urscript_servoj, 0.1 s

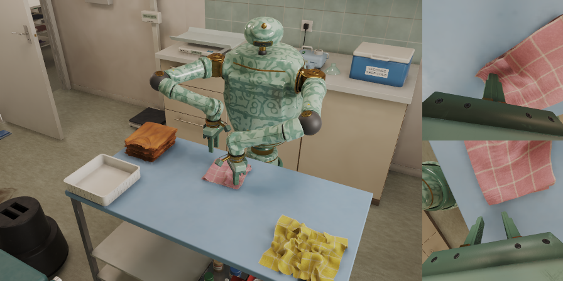R joints 98 33 -106 127 -128 92 -22, 355 -105 72, 0 0 -100, 100 1 0, 40. L joints 94 20 -108 93 -120 84 6, 473 69 15, -1 0 -100, -70 -72 1, 0. Torso joints 300. Base. Camera 1613 611 1001, -74 -43 -52, -49 87 -2
servoj([1.7169, 0.5719, -1.8502, 2.2144, -2.2254, 1.6059, -0.3915]) # right
rq_move(162) # right
servoj([1.6321, 0.3496, -1.8848, 1.6203, -2.0900, 1.4615, 0.1053]) # left
rq_move(255) # left
set_torso([0.300])
set_base([0.000, 0.000, 0.0000])

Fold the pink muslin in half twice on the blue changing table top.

servoj([1.7170, 0.5721, -1.8499, 2.2134, -2.2245, 1.6056, -0.3927]) # right
servoj([1.6279, 0.3352, -1.8825, 1.5935, -2.0856, 1.4585, 0.0938]) # left
rq_move(254) # left
set_base([0.000, 0.000, -0.0001])
